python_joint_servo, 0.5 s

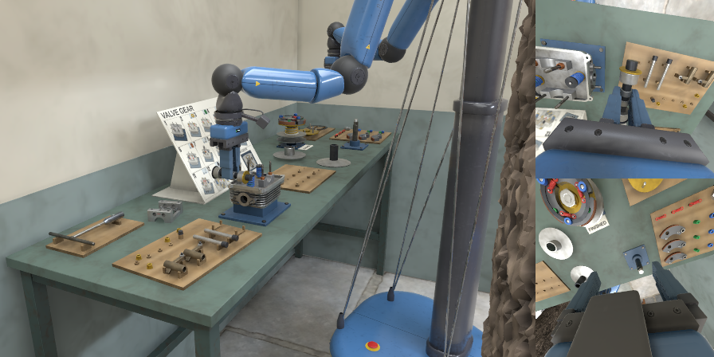R joints 20 28 81 0 -108 -20, 562 -394 265, 0 0 -100, 0 -100 0, 94. L joints 58 11 86 0 -96 -51, 304 576 156, 0 0 -100, -12 99 0, 18. Torso joints 845. Base. Camera -434 1403 484, 57 -76 -30, -80 -60 0
right.servo_j([0.353, 0.481, 1.406, -0.001, -1.887, -0.353])
right.gripper.move(0.094)
left.servo_j([1.013, 0.189, 1.495, -0.003, -1.683, -0.889])
left.gripper.move(0.018)
torso.move(0.845)
base.move(0.000, 0.000, 0.000)

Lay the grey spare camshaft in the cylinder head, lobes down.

right.servo_j([0.354, 0.481, 1.405, 0.000, -1.886, -0.354])
left.servo_j([0.812, 0.020, 1.799, -0.001, -1.814, -0.634])
left.gripper.move(0.000)
